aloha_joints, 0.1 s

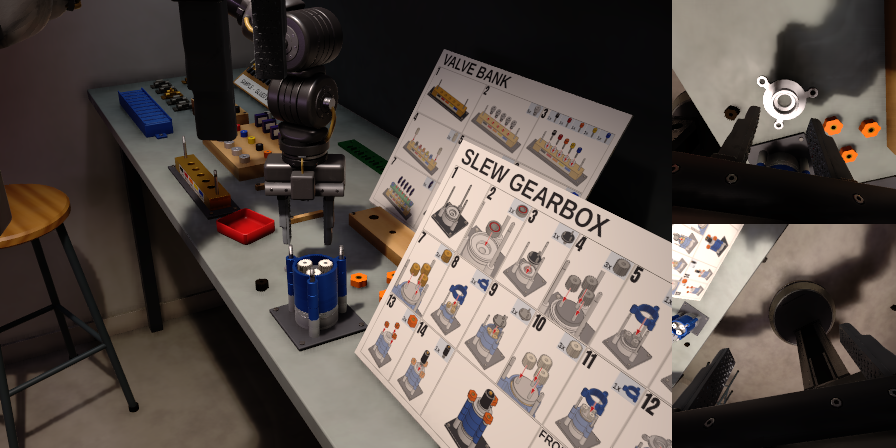R joints 141 6 -97 111 -68 47 -145, 366 -19 445, 0 0 -100, -25 -97 0, 110. L joints 98 67 -123 107 -65 -4 30, 418 482 73, 0 0 -100, 99 -15 0, 49. Torso joints 785. Camera 385 -446 567, 7 89 -46, 100 -9 -1
[1.718, 1.168, -2.144, 1.874, -1.139, -0.071, 0.523, 0.45, 2.463, 0.110, -1.685, 1.929, -1.179, 0.819, -2.523, 1.00, 0.785]

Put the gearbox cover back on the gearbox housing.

[1.647, 1.165, -2.125, 1.852, -1.090, -0.106, 0.505, 0.43, 2.466, 0.111, -1.683, 1.929, -1.180, 0.823, -2.522, 1.00, 0.783]
